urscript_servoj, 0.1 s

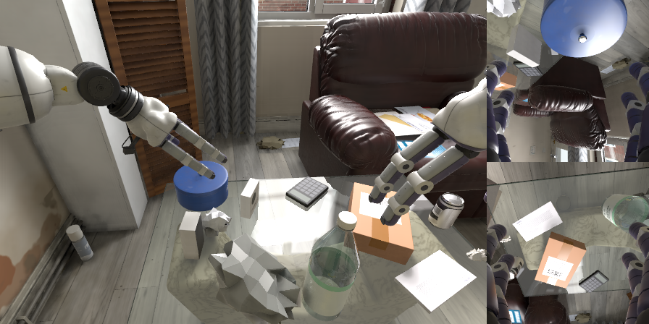R joints 125 51 -93 111 111 -100 -34, 630 -342 736, 0 0 -100, -8 100 0, 202, tips 29 -117 235, 29 116 235, -29 116 235, -29 -116 235. L joints 123 45 -115 95 -73 40 86, 928 230 652, 46 -48 -75, 74 68 2, 202, tips 30 117 234, 29 -117 235, -29 -116 235, -29 117 235. Torso joints 212. Camera 231 8 1082, 82 8 -56, 9 -100 0
servoj([2.1863, 0.8925, -1.6209, 1.9299, 1.9439, -1.7480, -0.5867]) # right
rq_move(0) # right
set_thumb([0.029, -0.117, 0.235]) # right
set_index([0.029, 0.116, 0.235]) # right
set_middle([-0.029, 0.116, 0.235]) # right
set_ring([-0.029, -0.116, 0.235]) # right
servoj([2.1524, 0.7927, -2.0099, 1.6591, -1.2660, 0.6921, 1.5043]) # left
rq_move(0) # left
set_thumb([0.030, 0.117, 0.234]) # left
set_index([0.029, -0.117, 0.235]) # left
set_middle([-0.029, -0.116, 0.235]) # left
set_ring([-0.029, 0.117, 0.235]) # left
set_torso([0.212])

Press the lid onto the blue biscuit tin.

servoj([2.1870, 0.8911, -1.6212, 1.9295, 1.9437, -1.7494, -0.5861]) # right
servoj([2.1500, 0.7961, -1.9986, 1.6544, -1.2450, 0.7113, 1.4843]) # left
set_middle([-0.029, -0.115, 0.235]) # left
set_ring([-0.029, 0.116, 0.235]) # left
